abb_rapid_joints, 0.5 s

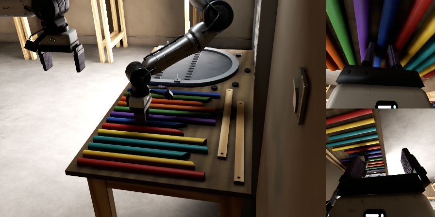R joints 65 7 -85 93 65 -92 84, 443 73 298, 0 0 -100, 0 -100 0, 94. L joints 10 44 -64 103 30 -69 -33, 278 238 29, 0 0 -100, 100 -1 0, 31. Torso joints 619. Base. Camera 1254 589 669, -83 -23 -50, -24 97 -6
T_ROB_R: MoveAbsJ [65.0,6.8,-85.4,92.5,65.2,-92.4,84.2], vmax, fine, tool0;
T_ROB_R: g_MoveTo 94.0;
T_ROB_L: MoveAbsJ [10.3,44.2,-63.5,102.7,30.2,-68.6,-33.5], vmax, fine, tool0;
T_ROB_L: g_MoveTo 30.7;
Set_torso [618.8];
Set_base [0.0,0.0,0.0];

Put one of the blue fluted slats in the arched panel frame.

T_ROB_L: MoveAbsJ [10.2,43.8,-63.4,101.8,30.0,-68.0,-33.4], vmax, fine, tool0;
T_ROB_L: g_MoveTo 0.0;
Set_base [0.1,0.0,0.0];
